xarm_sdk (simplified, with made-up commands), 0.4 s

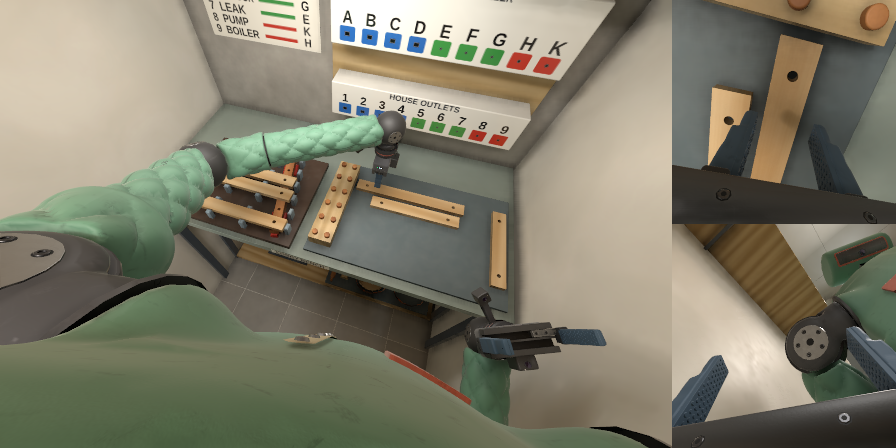R 270 -245 1220, -19 5 98, -39 91 -12, 110. L 753 72 929, 0 0 -100, 100 0 0, 48. Base. Camera 124 23 1631, 50 16 -85, 31 -95 0
right.set_servo_cartesian([270.1, -245.1, 1219.9, -7.1, -9.1, 24.1])
right.set_gripper_position(850)
left.set_servo_cartesian([752.5, 72.5, 929.4, 180.0, 0.2, 89.8])
left.set_gripper_position(373)
base.move(0.0, 0.0, 0.0)

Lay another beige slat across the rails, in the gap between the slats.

right.set_servo_cartesian([270.2, -245.4, 1219.8, -7.0, -9.2, 24.1])
left.set_servo_cartesian([752.5, -7.7, 918.1, 180.0, 0.0, 89.6])
base.move(0.0, 0.1, 0.0)
